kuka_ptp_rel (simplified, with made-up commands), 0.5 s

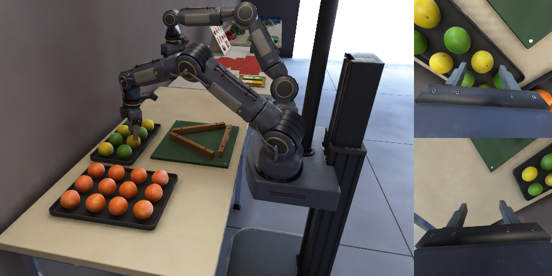R joints 1 33 4 60 -22 87 34, 561 -281 230, 0 0 -100, 50 86 0, 68. L joints -18 60 -3 57 -19 64 61, 632 52 63, 9 -3 -100, -61 79 -8, 68. Torso joints 516. Base. Camera 116 1043 628, 19 -86 -48, -98 -22 1

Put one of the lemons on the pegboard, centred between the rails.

L: PTP_REL {A1 0.16, A2 0.32, A3 -0.04, A4 0.00, A5 -0.01, A6 -0.36, A7 -0.05}
